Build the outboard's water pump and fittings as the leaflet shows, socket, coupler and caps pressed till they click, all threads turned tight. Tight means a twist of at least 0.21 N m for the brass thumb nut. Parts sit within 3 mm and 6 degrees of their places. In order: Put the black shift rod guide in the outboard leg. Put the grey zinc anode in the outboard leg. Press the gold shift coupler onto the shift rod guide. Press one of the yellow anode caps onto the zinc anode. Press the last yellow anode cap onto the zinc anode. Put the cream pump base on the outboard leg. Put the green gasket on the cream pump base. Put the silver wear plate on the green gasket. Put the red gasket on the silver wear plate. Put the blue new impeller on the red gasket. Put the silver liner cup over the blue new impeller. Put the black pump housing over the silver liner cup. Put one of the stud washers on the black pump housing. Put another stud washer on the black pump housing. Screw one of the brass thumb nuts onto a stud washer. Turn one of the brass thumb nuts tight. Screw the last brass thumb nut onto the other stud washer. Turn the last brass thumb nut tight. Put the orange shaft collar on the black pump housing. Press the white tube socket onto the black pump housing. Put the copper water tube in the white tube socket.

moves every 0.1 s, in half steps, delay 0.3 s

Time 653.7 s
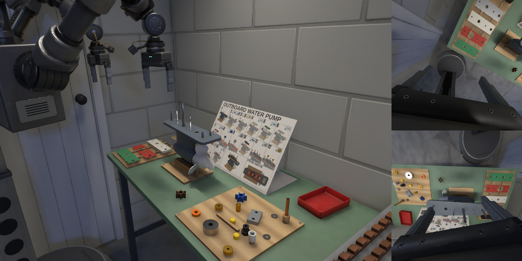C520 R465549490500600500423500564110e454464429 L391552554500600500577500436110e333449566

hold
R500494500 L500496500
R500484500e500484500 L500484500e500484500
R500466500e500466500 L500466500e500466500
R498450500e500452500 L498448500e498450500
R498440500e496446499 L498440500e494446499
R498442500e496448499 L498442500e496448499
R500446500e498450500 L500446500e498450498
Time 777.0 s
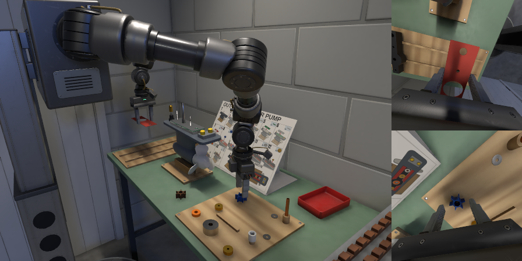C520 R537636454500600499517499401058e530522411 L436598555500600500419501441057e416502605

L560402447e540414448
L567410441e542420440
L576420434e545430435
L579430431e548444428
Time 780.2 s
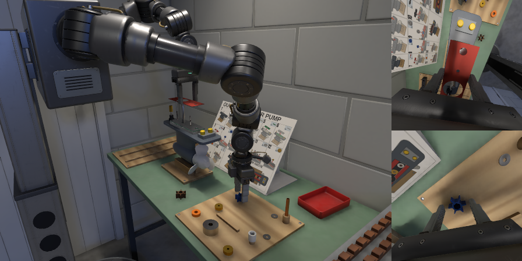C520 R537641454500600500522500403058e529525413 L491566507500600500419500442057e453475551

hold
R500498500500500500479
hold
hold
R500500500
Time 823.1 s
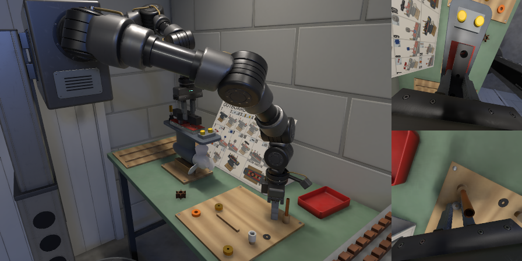C520 R560644430500600500471500404021e528529403 L491583507500600500419500442026e456486550

L500510500
L500508500
L498504500
L498502500
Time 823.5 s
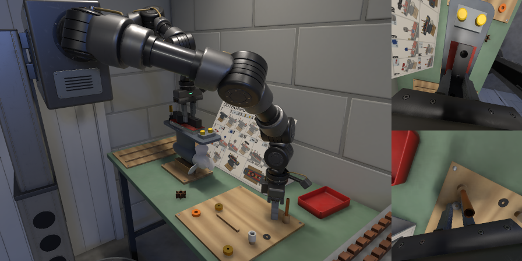C520 R560644430500600500471500404021e528529403 L491586507500600500419500442026e456488549

hold
hold
R500490500 L500500500500500500511
R500478500 L500498500
R500454500 L500488500e498486500
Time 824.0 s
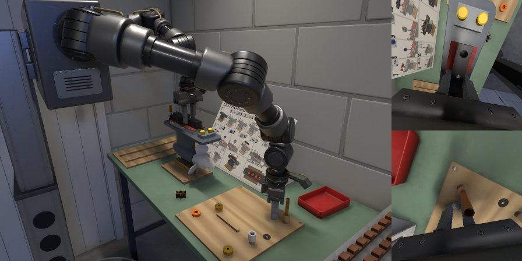C520 R560644430500600500471500404021e528529403 L491587507500600500419500442026e456489549

R498434500 L498476500e496476501
R493408507500494500500 L498452500e492462503
R486394515500486500500 L498430500e489452506
R477386529500482502500 L494408511e480434516
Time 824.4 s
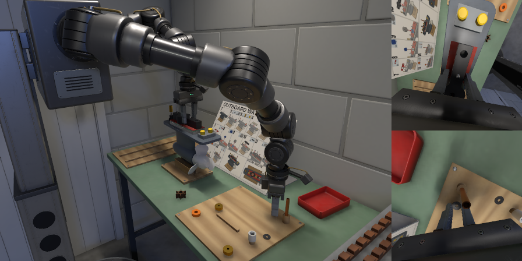C520 R560639430500600500471500404021e528526401 L491586507500600500419500442037e456489549

R466390538500482502500 L484404525e473430529
R458396548498482502500 L469414552e461432554
R451400555498480500500 L455432577500500500540e451444578
R446406562498480500500 L444456597500500500540e443460593
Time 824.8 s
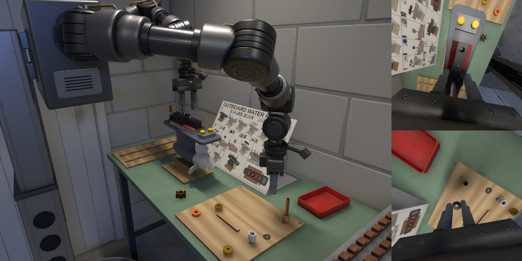C520 R557619434501600500479501402021e529513394 L490572508500600500419500442037e454480550

R443410569500480502500 L438478608500500500540e437476603
R440418572500482502500 L436498611500500502540e435492603
R438422572500480502500 L436510611500500502540e434502597
R436426574498480502500 L438520606500500502538e431508593
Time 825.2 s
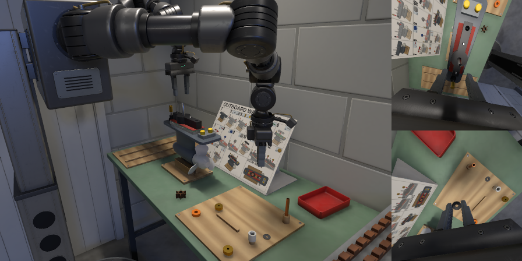C520 R548601444501600500491500400021e530502394 L482560522501600500419501442051e445469563

R434428577498480502500 L438528608e429516590
R433432579500482500500 L439536604e429524584
R431436581500482500500e497438576 L441546604e430530577
R429438582500480500500e493434585 L442556598e431538571
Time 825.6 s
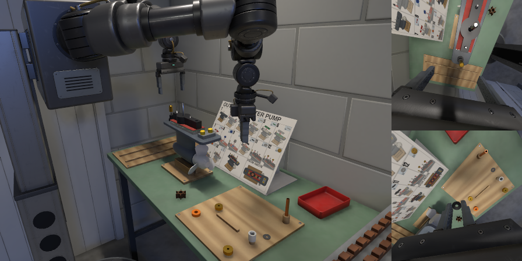C520 R537586457500600500504500400021e531493400 L470563543501600500419500442108e433468582

R427442582498480502500e487440590 L443564593e434544564
R428448584500480502500e485458586 L448574586500500500500e441554555
R428450586500482502500e481462589 L457582577e450558548
R426454586500482500500e472452594 L467584557e467560534
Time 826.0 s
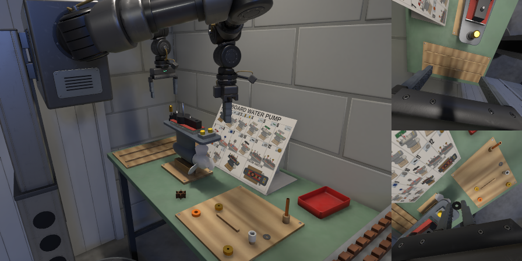C520 R524574472501600500516500401021e531482415 L459572562500600500419500442110e419474597

R424458587500482500500e463444600 L478578538e483554521
R422466589500480500500e457450601 L489560518
R423470591500480502500 L494540509
R421478591500480502500 L498518500
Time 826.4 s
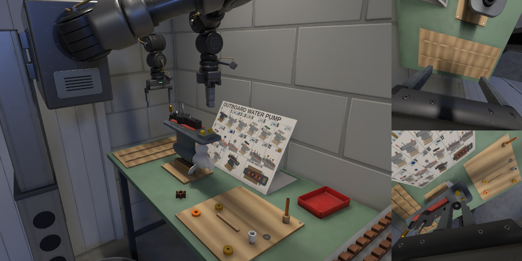C520 R510565488501600500528499404021e527474432 L451587575500600499419500442110e410484606

R421486591500482502500 L500506498
R421500591502482500500
R422516589502482500500
R429540582502480500500
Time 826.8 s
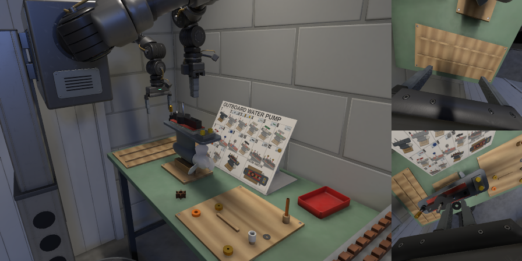C520 R495560505500600499540499408021e519467451 L450594577500600500419500442110e409491608

R441562569500482500500e456542583
R461574545500484500500e468548562
R480572524502488500500e485550539
R493558507502492500500e496540521
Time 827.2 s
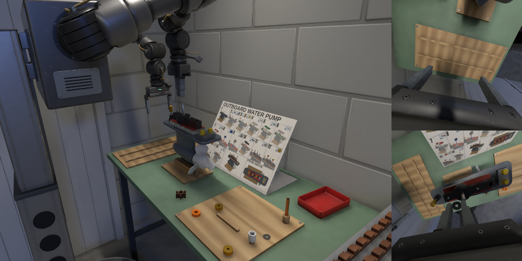C520 R481564522500600500551500414020e509470469 L450594577500600500419500442110e409491608

R498538502502496500500
R500518500
R500506500
hold
